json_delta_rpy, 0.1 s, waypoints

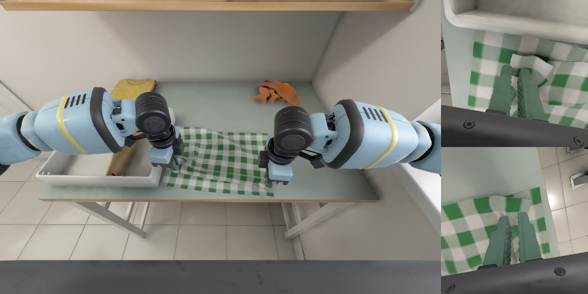R 432 -143 825, -1 0 -100, -100 10 1, 10. L 479 146 827, 0 0 -100, 99 -11 0, 9. Base. Head 0 52. Camera 199 0 1277, 61 0 -79, 0 -100 0

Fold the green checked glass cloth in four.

{"right": {"position": {"x": 2.0, "y": -1.0, "z": -11.0}, "rotation": {"roll": -0.2, "pitch": -0.3, "yaw": -0.1}}, "left": {"position": {"x": 12.0, "y": 3.0, "z": -12.0}, "rotation": {"roll": 0.3, "pitch": -0.2, "yaw": 0.1}, "grip": 0.09}, "base": {"forward": 0.6, "left": 0.0, "turn_left": 0.0}}
